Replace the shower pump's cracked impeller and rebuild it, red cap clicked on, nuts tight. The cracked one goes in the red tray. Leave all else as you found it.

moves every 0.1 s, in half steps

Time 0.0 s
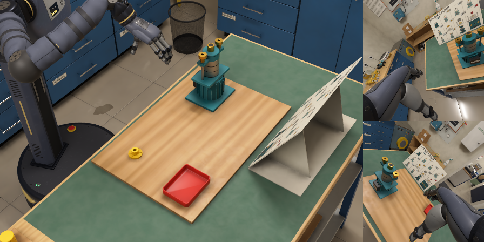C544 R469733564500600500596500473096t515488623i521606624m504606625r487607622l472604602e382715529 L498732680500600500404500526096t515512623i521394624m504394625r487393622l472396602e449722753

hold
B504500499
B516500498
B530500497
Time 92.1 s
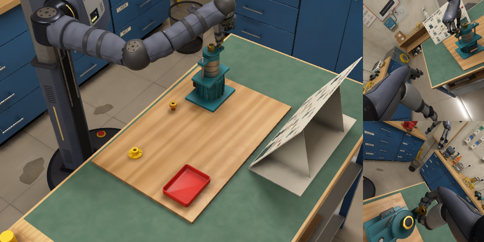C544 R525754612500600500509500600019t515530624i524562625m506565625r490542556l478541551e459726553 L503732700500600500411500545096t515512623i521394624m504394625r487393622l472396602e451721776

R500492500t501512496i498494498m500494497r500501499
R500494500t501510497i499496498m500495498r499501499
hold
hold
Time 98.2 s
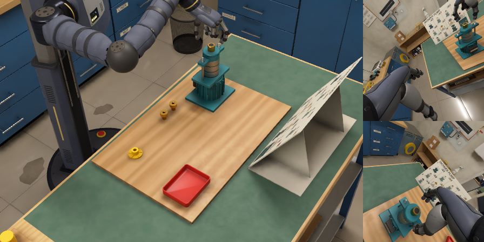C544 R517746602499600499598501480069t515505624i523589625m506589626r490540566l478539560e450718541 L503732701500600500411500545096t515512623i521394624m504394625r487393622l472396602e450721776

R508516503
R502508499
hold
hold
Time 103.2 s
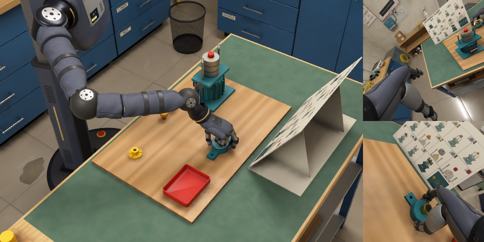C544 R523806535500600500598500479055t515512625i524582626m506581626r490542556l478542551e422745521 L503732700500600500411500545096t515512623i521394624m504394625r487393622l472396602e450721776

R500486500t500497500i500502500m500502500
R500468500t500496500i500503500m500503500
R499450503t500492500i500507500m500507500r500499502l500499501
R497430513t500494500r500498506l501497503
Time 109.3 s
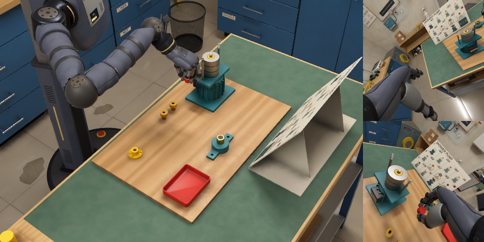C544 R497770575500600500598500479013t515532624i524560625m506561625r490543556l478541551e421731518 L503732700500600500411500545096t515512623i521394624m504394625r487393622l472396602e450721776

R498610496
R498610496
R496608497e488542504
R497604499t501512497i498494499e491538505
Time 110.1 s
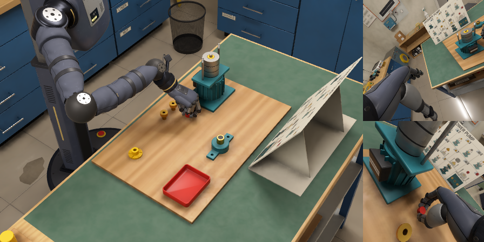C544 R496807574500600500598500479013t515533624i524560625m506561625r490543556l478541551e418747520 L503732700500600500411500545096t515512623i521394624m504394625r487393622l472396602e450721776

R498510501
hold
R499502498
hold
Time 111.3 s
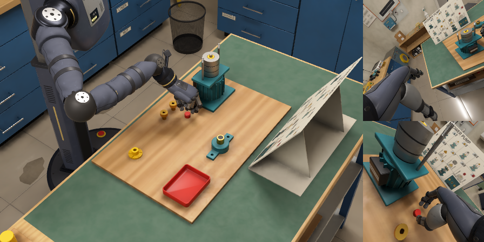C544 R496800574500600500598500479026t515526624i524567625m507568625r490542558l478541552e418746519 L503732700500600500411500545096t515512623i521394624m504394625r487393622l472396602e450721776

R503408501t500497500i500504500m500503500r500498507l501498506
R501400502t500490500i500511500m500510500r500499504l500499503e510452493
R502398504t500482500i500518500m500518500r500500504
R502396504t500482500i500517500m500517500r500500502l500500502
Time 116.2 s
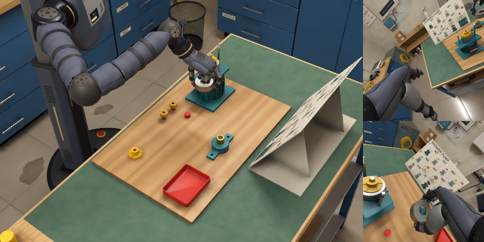C544 R510767564500600500598500479053t515512624i524580625m506580625r490543556l478542551e424730519 L503732700500600500411500545096t515512623i521394624m504394625r487393622l472396602e450721776

R493600474e469536489
R494600476e474536493
R495600478t500519498m501492499e478536496
R496600484
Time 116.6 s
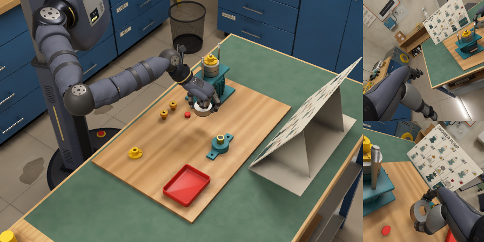C544 R509789559500600500598500479053t514512624i524580625m506580625r490543556l478542551e419738518 L503732700500600500411500545096t515512623i521394624m504394625r487393622l472396602e450721776

R497594490
R498578496
R500558500
R500538500
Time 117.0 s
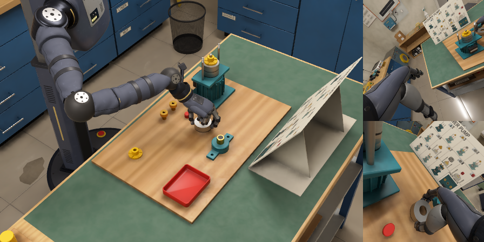C544 R509805558500600500598500479053t514512625i524580625m507580625r490543556l478542551e418746519 L503732700500600500411500545096t515512623i521394624m504394625r487393622l472396602e450721776

R498522501
hold
R500502500
hold
R500500500
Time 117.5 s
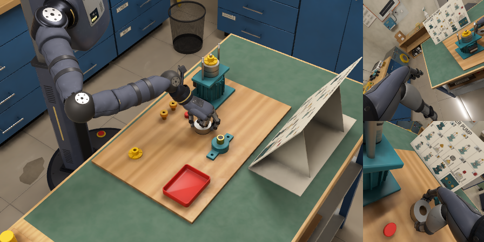C544 R509807558500600500598500479053t514512625i524580625m507580625r490543556l478542551e417747519 L503732700500600500411500545096t515512623i521394624m504394625r487393622l472396602e450721776

Rt502514499i499493500m500493499
Rt501505500i500498500m500498500
R500498500t500499500i500501500m500501500
R500494500t500498500i500502500m500502500
R500486500t500497500i500503500m500503500
R500468500t500496500i500504500m500504500
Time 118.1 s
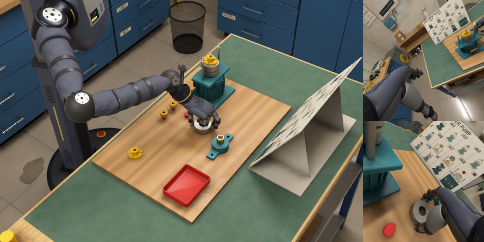C544 R509806558500600500598500479058t514509625i524582625m507583625r490543556l478542551e417746519 L503732700500600500411500545096t515512623i521394624m504394625r487393622l472396602e450721776

R498450501t501495500i500506500m500506500r500498504l501498502e501474493
R500428504l500499503e505464493
R503408510t501504500i500495500m499495500r500498510l501498508
R504398516t501511500i500488500m499488500
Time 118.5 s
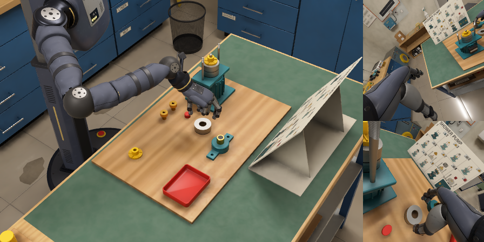C544 R509790559500600500598500479066t514506625i524586625m507587626r490541561l478540555e418740518 L503732700500600500411500545096t515512623i521394624m504394625r487393622l472396602e450721776

R505398522t501511500i500488500m500488500
R505400527t500510500i500489500m500489500r500500501
R506400529t500509500i500495500m500494500e529454508
R507402535t500500499i500499500m500498500
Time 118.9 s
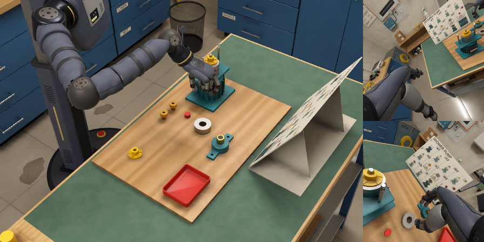C544 R510768565500600500598500479038t515519625i524572626m506572626r490540566l479539560e423731519 L503732700500600500411500545096t515512623i521394624m504394625r487393622l472396602e450721776

R509408545t500506499i499495499m500495499r500500499l500500499
R512426563t500501500i500499500m500499500r501500500l500499500
R517448581t500507499i500496499m500496499r500500499l500500499
R519470594t500501500i500501500m500501500r500500501l500500501
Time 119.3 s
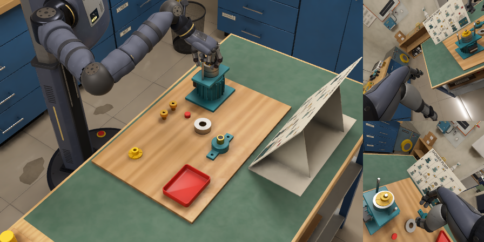C544 R513752578500600500598500479031t515523624i524569625m506569625r490540566l479539559e435724526 L503732700500600500411500545096t515512623i521394624m504394625r487393622l472396602e451721776

R521486597e564480555
R518496592
R514500580
R510510555
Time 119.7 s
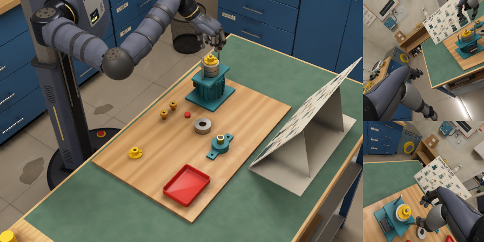C544 R517750598500600500598500479031t515524624i523570625m506570625r490540567l478539560e448721538 L503732701500600500411500545096t515512623i521394624m504394625r487393622l472396602e451722776

R507520530
R502520513
R501512502
hold
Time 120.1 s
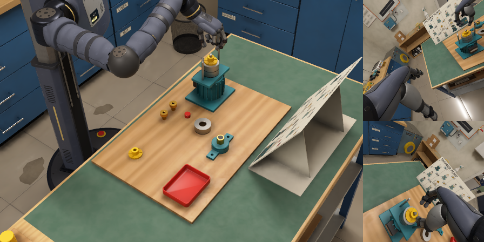C544 R518754602500600500598500479032t515524624i523570625m506570625r490540567l478539560e450723541 L503732700500600500411500545096t515512623i521394624m504394625r487393622l472396602e451721776

hold
hold
R498536501
R500566500t500503500i500497500m500496500
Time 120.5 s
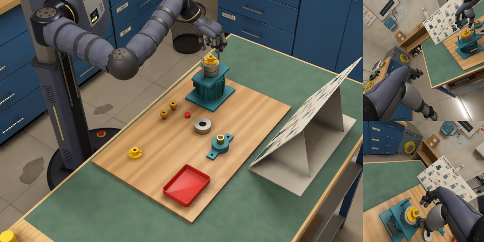C544 R518759602500600500598500479031t515524624i523570625m506570625r490540567l478539560e450724540 L503732701500600500411500545096t515512623i521394624m504394625r487393622l472396602e451721776

R499560498t500504500i500496500m500495500
R500534500m500495500
R498518501t500503500i500496500m500495500
R500508500t500503500i500496500m500495500
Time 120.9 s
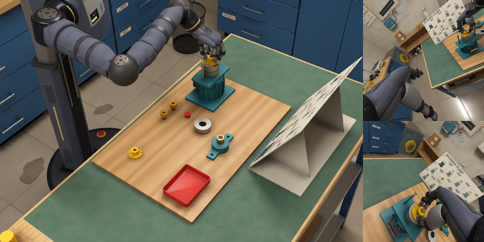C544 R518766602500600500598500479021t515528624i523565625m506563625r490540567l478539560e449730540 L503732700500600500411500545096t515512623i521394624m504394625r487393622l472396602e451721776

R500504500t500503500i500496500m500495500
Rt500499500i500496500m501500500
Ri500496500m500501500
Rt500501500i500501500m500498499
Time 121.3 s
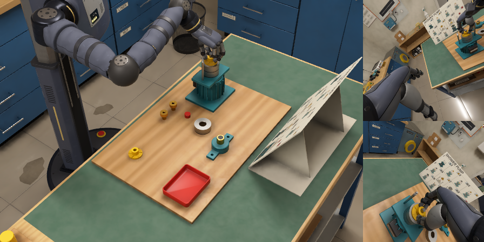C544 R518766602500600500598500479020t515527624i524561625m507562626r490540567l478539560e449730540 L503732700500600500411500545096t515512623i521394624m504394625r487393622l472396602e451721776

Rt500508498i500498499m499495498r500500498l501500499
R498498501t501511498i499497499m500494498r500500497l501500497
R499492498t500507498r500500497
R500472500t500508498i499496499r500500497l501500497
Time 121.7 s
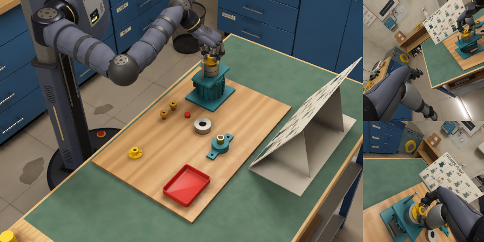C544 R518765602500600500598500479017t515530624i523562625m507561625r490540564l479539557e449730540 L503732700500600500411500545096t515512623i521394624m504394625r487393622l472396602e451721776

R500452500t500509498m499494498r500500497l501500497e504470503
R500432500t501511497i499495498r500500497e505458502
R495422496t501512497i499494498m500493497r500500497l500500498e500456500
R484432481r500500497l500500498
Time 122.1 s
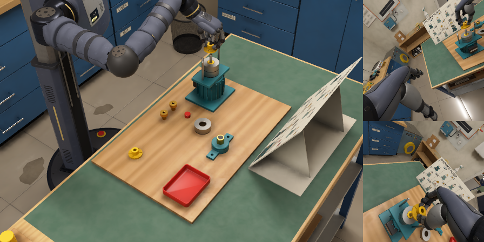C544 R517750601500600500598500479016t515530624i523561625m506560625r490540560l479539554e450722540 L503732700500600500411500545096t515512623i521394624m504394625r487393622l472396602e450721776

R473450464m500493497l500500498
R458474445t501513497r500501498l500501498
R446494429
R438508419m500492497r499501498l500501499
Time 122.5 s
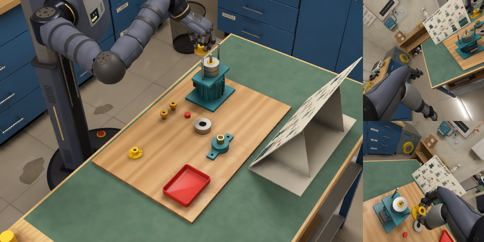C544 R507746589501600500598499479016t515530624i523561625m506560625r490541558l479540552e441720531 L503732700500600500411500545096t515512623i521394624m504394625r487393622l472396602e451721776

R438516419t501514496i499493498r499501499l500501499
R442536426t501516495m500491497e415518440
R448558434m499491496r500502499l500501499
R459578447
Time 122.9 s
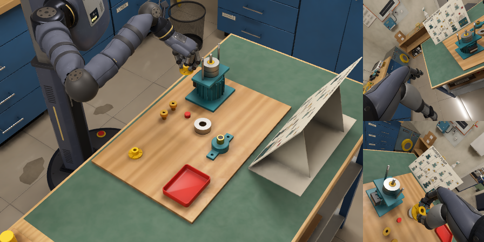C544 R495756573501600500598499479015t516530624i524561625m506560625r490542556l478541551e422725518 L503732700500600500411500545096t515512623i521394624m504394625r487393622l472396602e450721776

R469590457
R472596463
R473596464
R475596468
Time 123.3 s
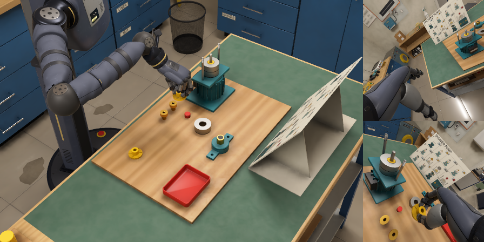C544 R489777565500600500598500479015t516531624i524561625m506560625r490543556l478541551e408734513 L503732700500600500411500545096t515512623i521394624m504394625r487393622l472396602e450721776

R476598470e450522490
R481600476
R490596485
R495580494
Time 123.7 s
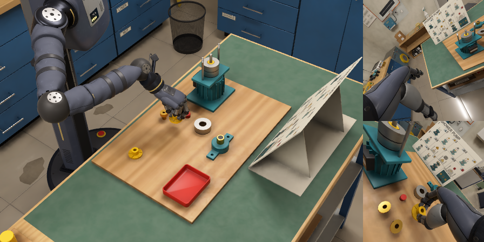C544 R486798560500600500598500479015t516531624i524561625m506560625r490543556l478541551e401739512 L503732700500600500411500545096t515512623i521394624m504394625r487393622l472396602e450721776

R497562499
R500540500
R500524500500500500500
hold
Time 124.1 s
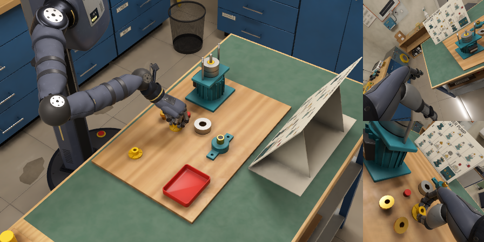C544 R486806560500600500598500479015t516530624i524561625m506560625r490543556l478541551e400743513 L503732700500600500411500545096t515512623i521394624m504394625r487393622l472396602e450721776

R500504500
R500502500t500516495
hold
Rt500512496i499494498m500494497
R500500500t500504499i500498499m500498499
R500498500t500499500i500501500m500501500
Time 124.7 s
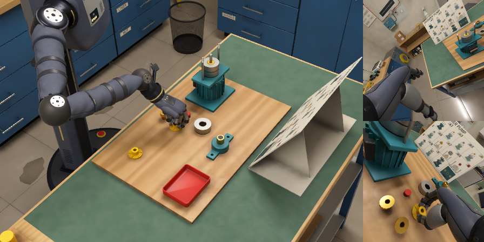C544 R486806560500600500598500479016t515530624i524561625m506560625r490543556l478541551e401744513 L503732700500600500411500545096t515512623i521394624m504394625r487393622l472396602e450721776

R500492500t500498500i500502500m500502500
R500484500t500497500i500503500m500503500
R500468500t500496500i500504500m500504500
R501448502t500495500i500507500m500508500r500498503l500499503
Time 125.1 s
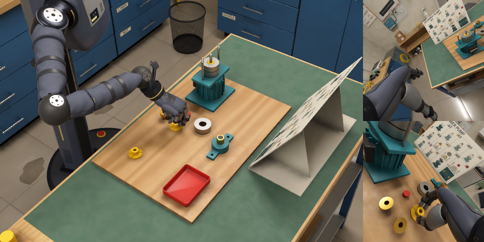C544 R486802560500600500598500479023t515526624i524565625m506564625r490543556l478541551e400742513 L503732700500600500411500545096t515512623i521394624m504394625r487393622l472396602e450721776

R506424508t500497500r500498506e512470496
R513406516t500498500m501505500r500499504l501498506e521466496
R520400526t500491500i500510500m501510500r500500502l501499503e534470501
R524402533t500482500i500518500m500518500r500500502e549474508
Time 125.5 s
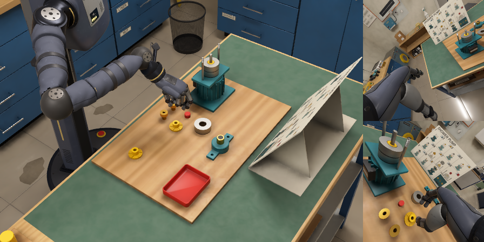C544 R488783564500600500598500479036t515521624i524572625m506572625r490541561l479539556e405736513 L503732700500600500411500545096t515512623i521394624m504394625r487393622l472396602e450721776

R527404536t500483500i500516500m500516500l500500502e555470510
R530406536r500500502
R532408540t500496500i500503500r500500502
R535412547m500501500r500500502l500500502
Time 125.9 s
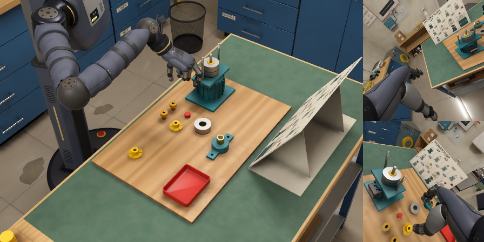C544 R494762572500600500598500479068t515505624i524588625m506588625r490541563l478539558e418729516 L503732700500600500411500545096t515512623i521394624m504394625r487393622l472396602e450721776

R545430558r500500502
R554450571
R561470579r500499501e588478558
R564486582r500499501e580480565
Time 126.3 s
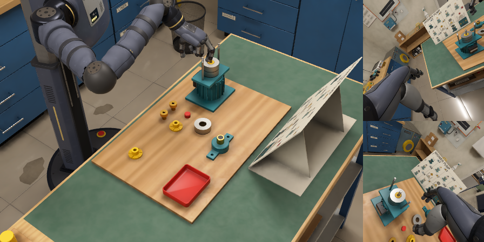C544 R506751587500600500598500479069t515505624i524588625m506588625r490541565l478539559e437723527 L503732700500600500411500545096t515512623i521394624m504394625r487393622l472396602e450721776

R559496575l501500500
R550500567
R534510545
R520520526
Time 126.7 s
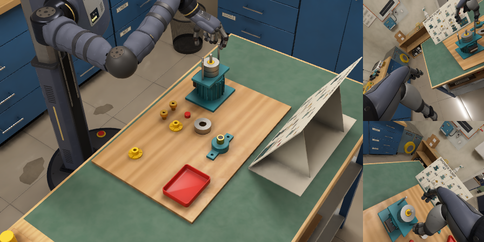C544 R517751601499600499598501479069t515505624i524588625m506588625r490540566l479539559e450722540 L503732701500600500411500545096t515512623i521394624m504394625r487393622l472396602e450721776

R507520510
R501512502
hold
hold
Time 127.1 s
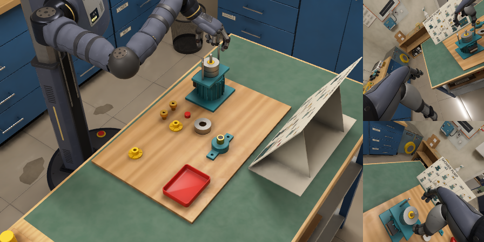C544 R518754602500600500598500479069t515505624i524588625m506588625r490540566l479539559e450723541 L503732700500600500411500545096t515512623i521394624m504394625r487393622l472396602e450721776

hold
R500530500
R499560498
R499574498e491536491
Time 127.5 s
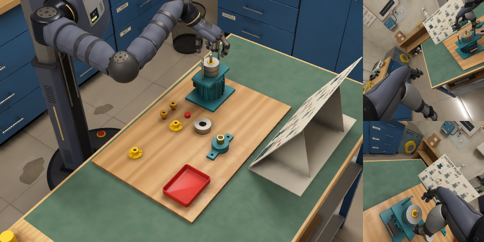C544 R518762602500600500598500479069t515505624i524588625m506588625r490540566l479539559e450727540 L503732700500600500411500545096t515512623i521394624m504394625r487393622l472396602e450721776

R500572500t500504500i500495500m500496500e493532495
R500554500t500505500i500494500m500495500
R498534501t500505500i500494500m500495500
R498518501t500505500i500495500m500495500
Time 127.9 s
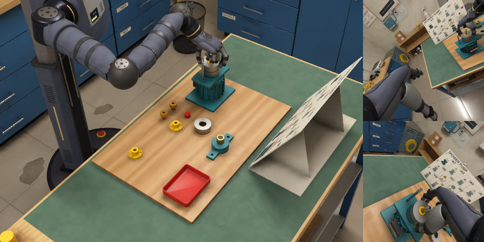C544 R518773602500600500598500479059t515509624i524582625m506583625r490540566l479539559e449733540 L503732700500600500411500545096t515512623i521394624m504394625r487393622l472396602e450721776

R500508500t500504500i500495500m500495500
Rt500504500i499500500m500495500
R500502500t500503500i499499500m500499500
Rt500510499i499495500m500497499r500500498l500500498
Rt501517498i500491499m500494498r500500497
Rt501518498m500492498r500500497l501500497
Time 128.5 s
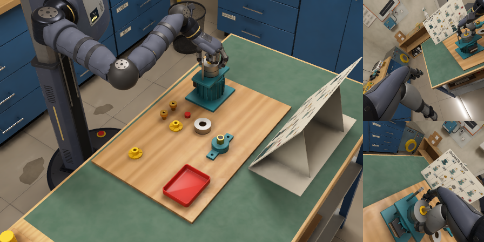C544 R518773602500600500598500479054t515512624i524581625m506581625r490540564l479539558e449733540 L503732700500600500411500545096t515512623i521394624m504394625r487393622l472396602e450721776

R500498500t501518498i499490499m500491499r500500497
R500492500i499490499r500500497l501500498
R500472500r500500497l500500498
R500450500r500500497l500500498
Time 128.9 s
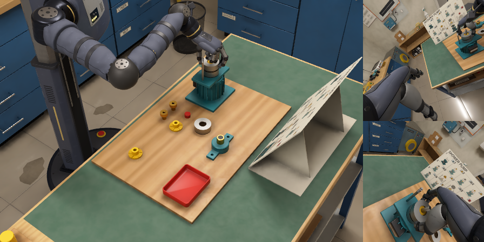C544 R518771602500600500598500479053t515512624i524580625m506580625r490540561l479539555e449732540 L503732700500600500411500545096t515512623i521394624m504394625r487393622l472396602e450721776

R500426500
R499412498t501519498r500501497l500501498e505452502
R496412493e504452498
R494426485e495458494
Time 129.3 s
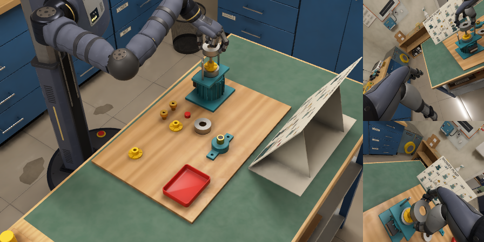C544 R518754602500600500598500479053t515512624i524580625m506580625r490540558l479540553e450723540 L503732700500600500411500545096t515512623i521394624m504394625r487393622l472396602e450720776

R487450462r499501499l500501499
R478474439
R471490418
R467502405r500501499l500501499
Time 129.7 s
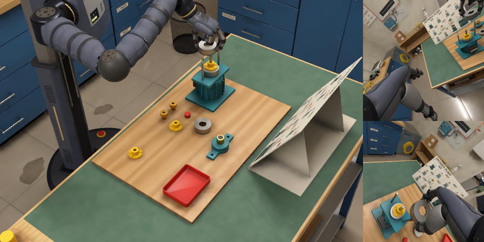C544 R513747590500600500598500479053t515512624i524580625m506580625r490541557l478541552e442721532 L503732701500600500411500545096t515512623i521394624m504394625r487393622l472396602e450721776

R467516400
R467530405
R470548414e421522451
R474564423
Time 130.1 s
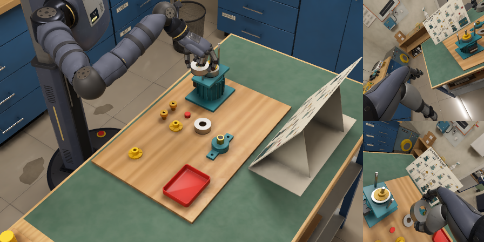C544 R506753569500600500598500479053t515512624i524580625m506580625r490542556l478542551e425726520 L503732700500600500411500545096t515512623i521394624m504394625r487393622l472396602e450721776

R478578435
R480584443
R481588445
R481588445
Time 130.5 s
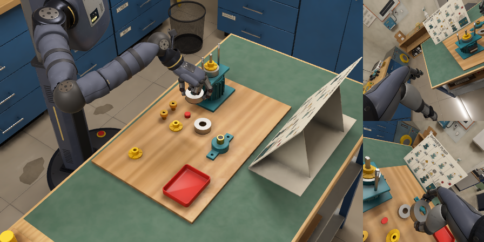C544 R502771555500600500598500479053t515512624i524580625m506580625r490542556l478542551e412733514 L503732700500600500411500545096t515512623i521394624m504394625r487393622l472396602e451721776

R481588445
R483590448e455518491
R487592462e469518496
R491592478e482524500
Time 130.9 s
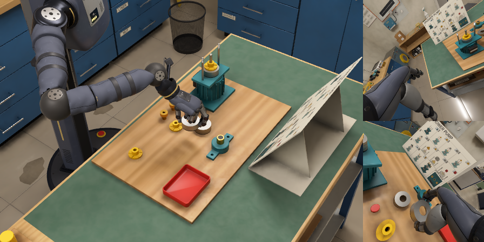C544 R498792545500600500598500479053t515512624i524580625m506580625r490542556l478542551e403738512 L503732700500600500411500545096t515512623i521394624m504394625r487393622l472396602e450721776

R495580491e495522503
R499562498e500520504
R500540500
R500522500
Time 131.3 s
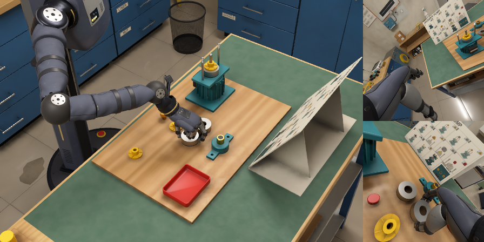C544 R498806543500600500598500479053t515512624i524580625m506580625r490542556l478542551e402742513 L503732700500600500411500545096t515512623i521394624m504394625r487393622l472396602e450721776

R500508500t502519498r500501500
hold
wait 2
Rt501509499i500495500m500496499
R500498500t500501500i500500501m500499500
